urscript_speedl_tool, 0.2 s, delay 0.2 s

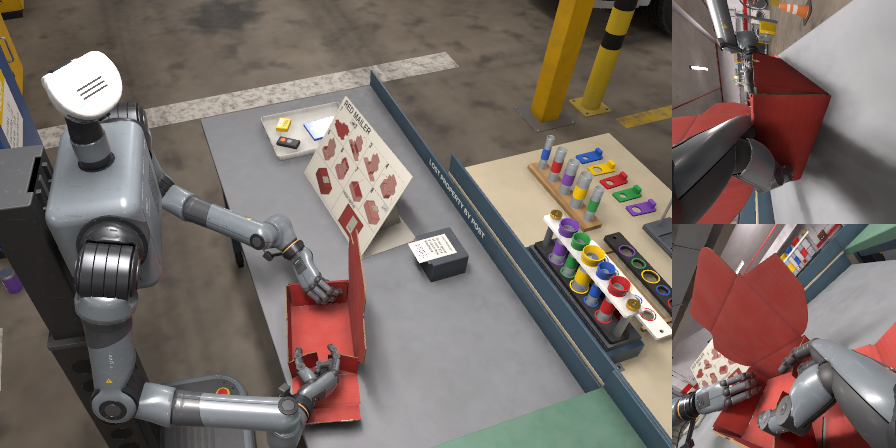R -51 1285 823, -20 14 97, 98 10 19, 41, tips 25 6 124, 27 83 125, 6 44 74, -13 41 65. L -19 1316 1041, 74 67 4, -11 6 99, 16, tips 16 -40 123, 26 -76 124, 6 -70 123, -15 -71 121. Base. Camera 1353, 0 71 70, 100 0 0

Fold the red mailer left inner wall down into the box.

speedl(in_tool([0.000, 0.000, 0.000, 0.00, 0.00, 0.00]), a=5) # right
rq_move(140) # right
set_thumb([0.000, 0.000, 0.000]) # right
set_index([0.000, 0.000, 0.000]) # right
set_middle([0.000, 0.000, 0.000]) # right
set_ring([0.000, 0.000, 0.000]) # right
speedl(in_tool([0.002, -0.009, 0.001, 0.00, 0.00, 0.00]), a=5) # left
rq_move(249) # left
set_thumb([-0.001, -0.005, 0.002]) # left
set_index([0.000, 0.000, 0.000]) # left
set_middle([0.000, 0.005, 0.002]) # left
set_ring([0.000, 0.000, 0.000]) # left
set_base([0.000, 0.000, 0.00])
